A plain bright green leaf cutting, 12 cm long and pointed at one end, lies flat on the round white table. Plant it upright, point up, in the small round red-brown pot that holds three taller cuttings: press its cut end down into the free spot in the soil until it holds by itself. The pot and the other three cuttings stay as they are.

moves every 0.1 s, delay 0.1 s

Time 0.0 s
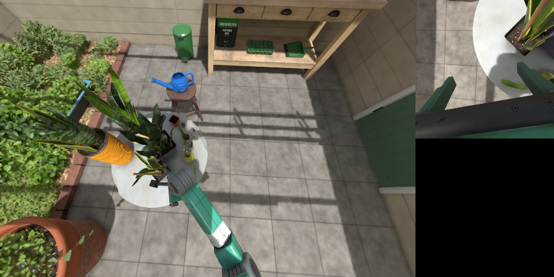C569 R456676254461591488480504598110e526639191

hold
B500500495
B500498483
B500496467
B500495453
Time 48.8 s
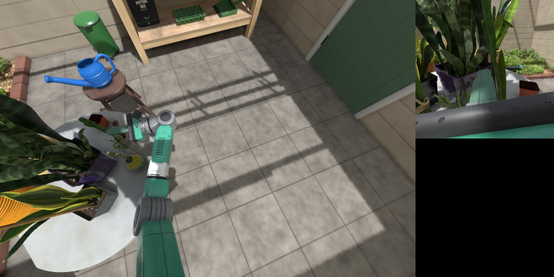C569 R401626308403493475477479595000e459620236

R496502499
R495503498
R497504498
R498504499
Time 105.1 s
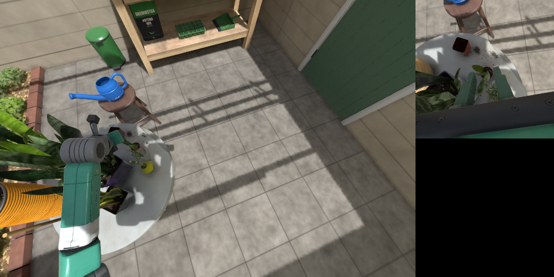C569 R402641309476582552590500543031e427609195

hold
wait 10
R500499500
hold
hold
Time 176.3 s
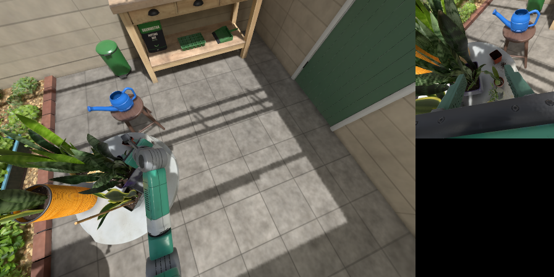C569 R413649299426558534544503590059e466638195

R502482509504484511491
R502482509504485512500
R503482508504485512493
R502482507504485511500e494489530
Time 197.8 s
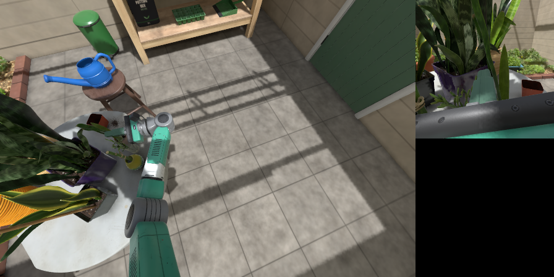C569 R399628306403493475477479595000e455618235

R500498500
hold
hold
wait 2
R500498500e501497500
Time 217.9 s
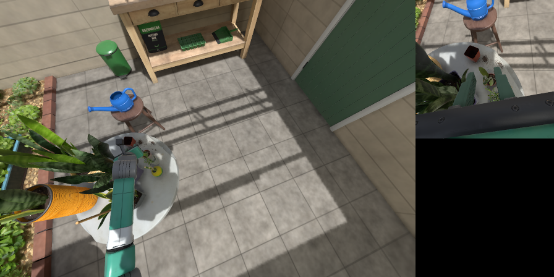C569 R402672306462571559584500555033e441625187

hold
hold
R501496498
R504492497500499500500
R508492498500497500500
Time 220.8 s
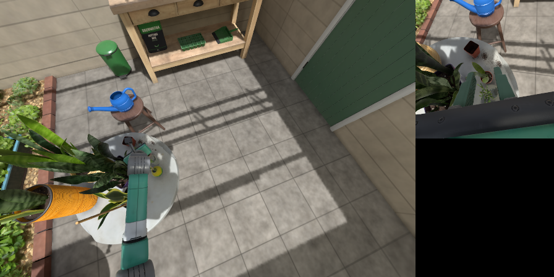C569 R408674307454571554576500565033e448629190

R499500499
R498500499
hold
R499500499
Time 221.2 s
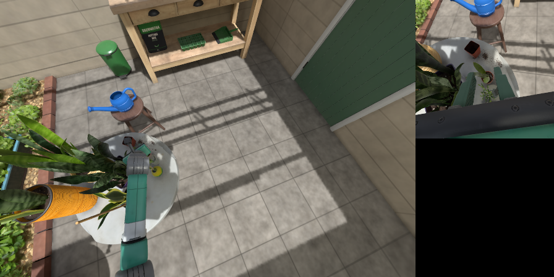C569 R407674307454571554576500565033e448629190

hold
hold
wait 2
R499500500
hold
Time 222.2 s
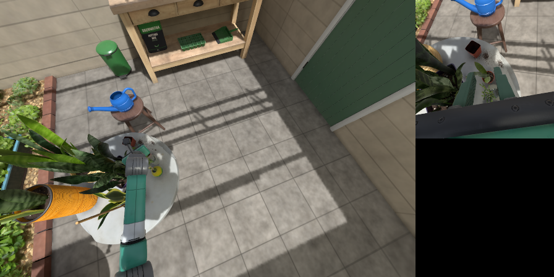C569 R407674306454571554576500565033e448629189

R502499500e504502501
R502499500
R503499499
R503498498
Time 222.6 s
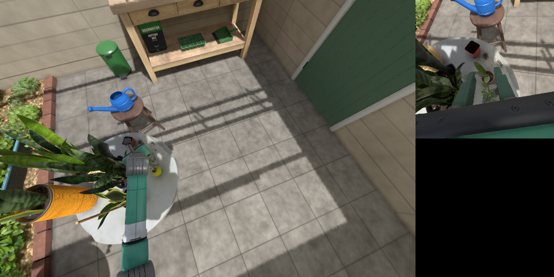C569 R407674306454571554576500565033e449630189

R504498497
R504497497
R504498496
R504499495
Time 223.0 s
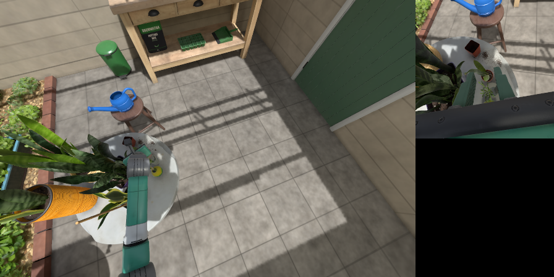C569 R409673305454571554576500565033e449630188

R504500494
R503500493
R501501494
R497502495
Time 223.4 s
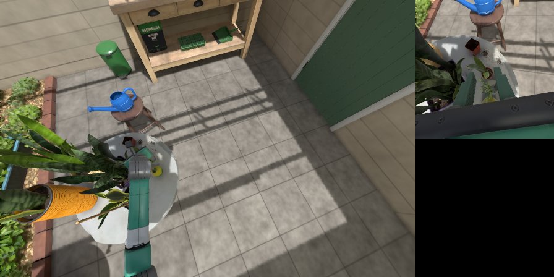C569 R410673302454571554576500565033e451631186

R495502496
R495502496
R497501497
hold
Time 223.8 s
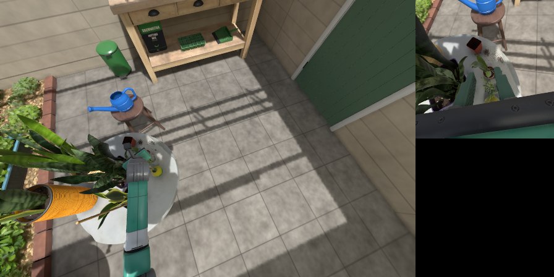C569 R409674301454571554576500565033e451631184

hold
hold
R499500501
R498501502
R497501502
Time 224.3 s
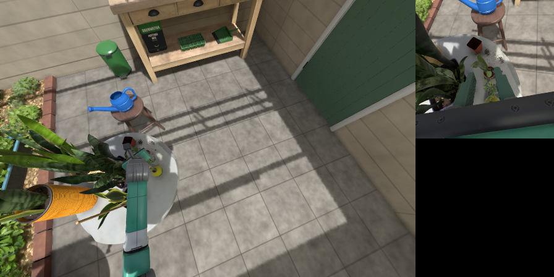C569 R408674301454571554576500565033e450631184

R497501501
R497500501
R497500502
R498499503
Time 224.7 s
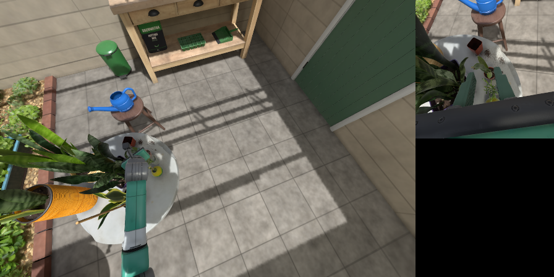C569 R407674301454571554576500565033e450630185

R498499503
R498499503
R498498504e501501504
Re502502503
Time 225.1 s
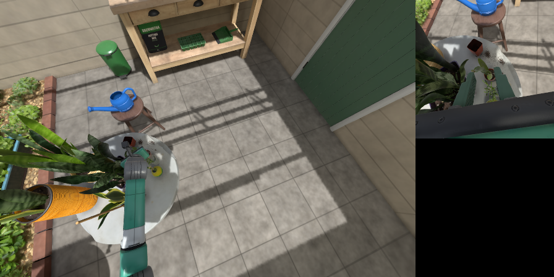C569 R406674303454571554576500565033e449630186

R500500501
hold
hold
hold
R499500501
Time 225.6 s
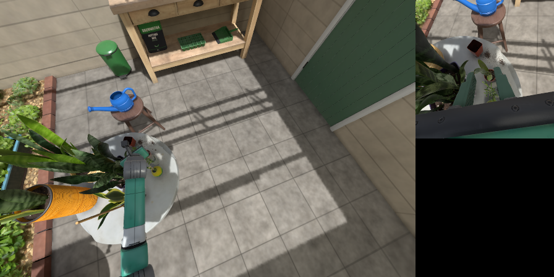C569 R406673303454571554576500565033e449630187

R499499502
R499499502
R499499501
R499499502
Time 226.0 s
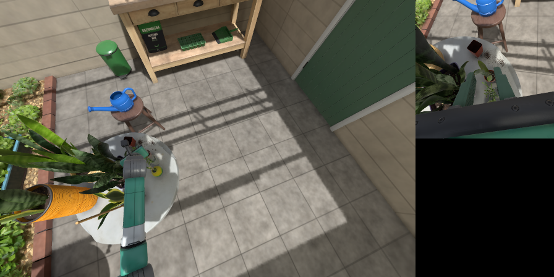C569 R406673304454571554576500565033e449630187

R499500502
R499499502
R499499502
R499499502
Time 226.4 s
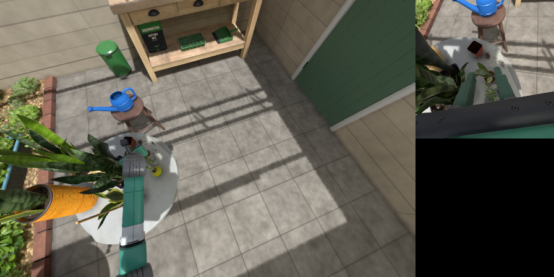C569 R405673305454571554576500565033e448629188

R499499502
R499500502
R499500502
R499499502
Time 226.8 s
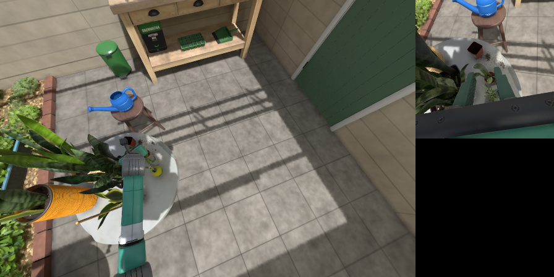C569 R405672305454571554576500565033e447629189

R499499502
hold
hold
hold
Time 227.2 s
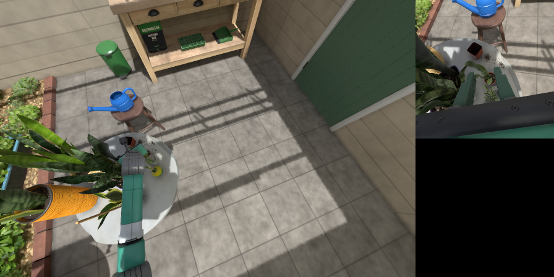C569 R404672306454571554576500565033e447628189

hold
hold
hold
R501496499501498501497
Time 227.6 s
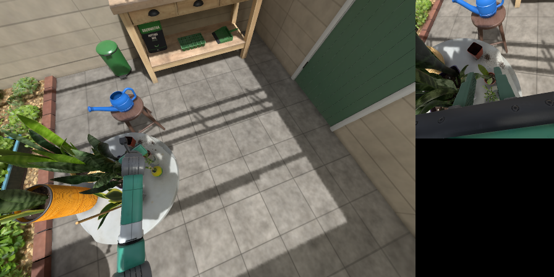C569 R404672306454571554576500565033e447628189

R501492497503497502492
R498492494503496503500
R494493491503495503485
R491495489503493503500
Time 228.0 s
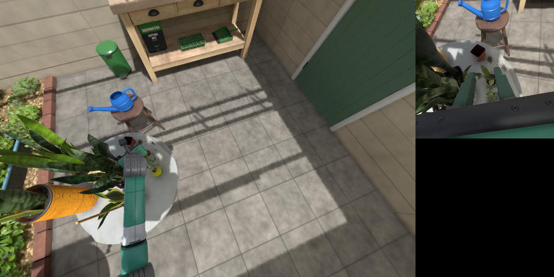C569 R404669304450568554573500568025e449630188

R490498488503493503495
R488501489503494503500
R487503490503494503500e512506497
R490505493502495502500e511505500
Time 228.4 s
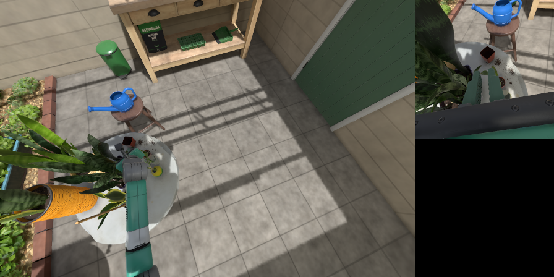C569 R400668300443564552567500574013e453632185

R494507497e506503501
R496506499500499501500
R498505500
hold
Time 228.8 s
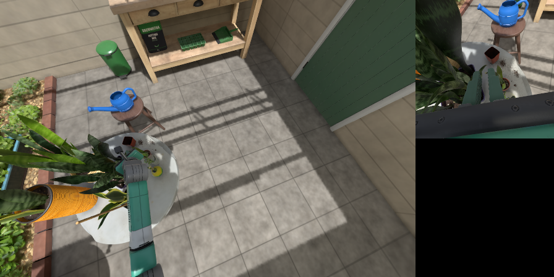C569 R397671298439561550564500577013e456634185

hold
hold
R499501501
R499503502
R499503502
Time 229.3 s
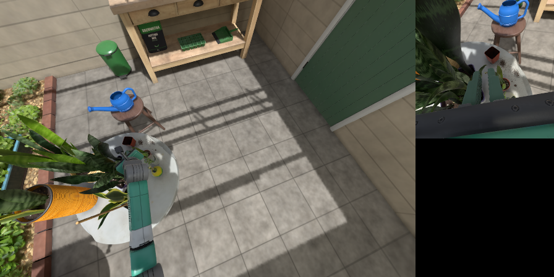C569 R396672299439561550564500577013e455634186

R499503501
R499503501
hold
R500501501
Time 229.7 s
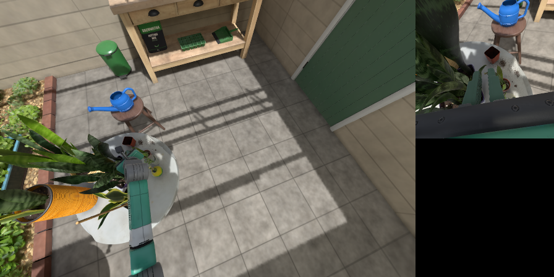C569 R396673299439561550564500577013e455633186

R500501501500500500494
hold
hold
hold
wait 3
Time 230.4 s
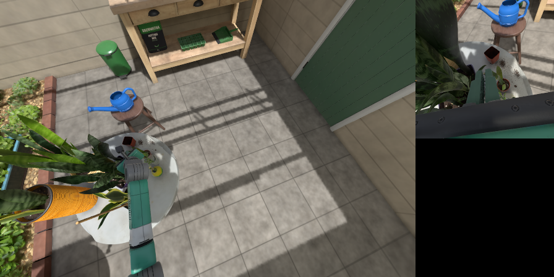C569 R396674300439561550564500577004e455633187

hold
R499500500
R499500501500501500500
R499499502
R500499502500501500500
R500500502500501500500
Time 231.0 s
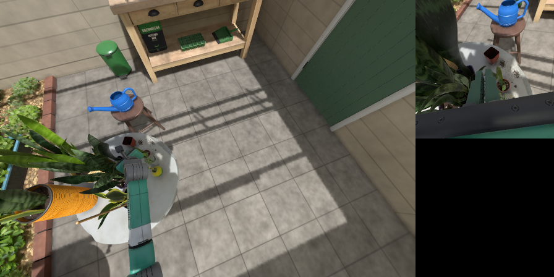C569 R396673300440561551564500577004e454633187

R499500502500502500500
hold
R500499502500501500500
R500499502500501500500
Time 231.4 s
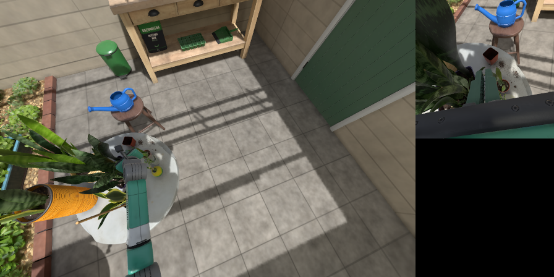C569 R395673301441561552566500575004e453632187

R500499502500502500500
R500500502500502499500
R501500502500502499500
R501500502
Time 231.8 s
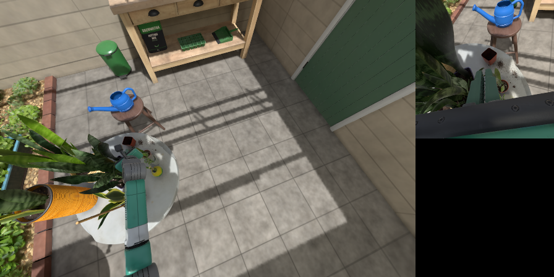C569 R395673302442562553568500574004e452632187

R501500502499502500500
R500499502
R500499502499502499500
hold
